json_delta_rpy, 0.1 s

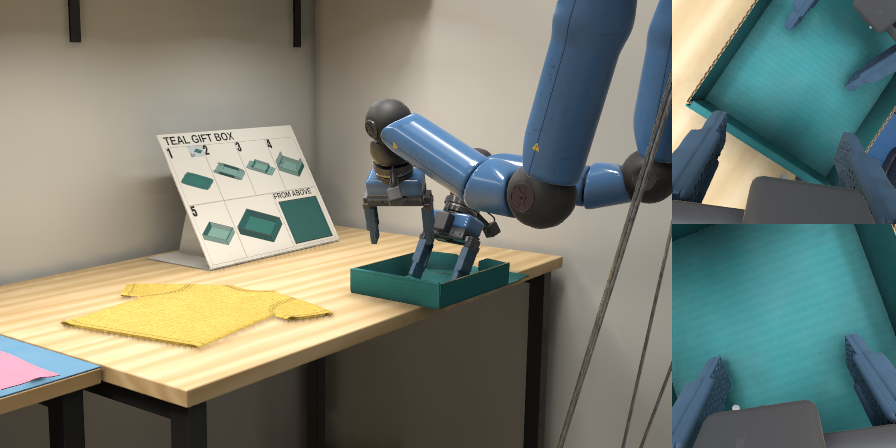R 459 -94 20, 14 45 -88, 96 -29 0, 93. L 474 21 115, 8 -39 -92, -96 -29 4, 87. Base. Camera -302 1498 414, 52 -84 -17, -85 -53 0

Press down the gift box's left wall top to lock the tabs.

{"right": {"position": {"x": 0.5, "y": 2.6, "z": 0.0}, "grip": 1.00}, "left": {"position": {"x": 0.2, "y": 0.6, "z": 0.6}, "rotation": {"roll": -1.0, "pitch": -0.9, "yaw": -2.7}, "grip": 0.98}}
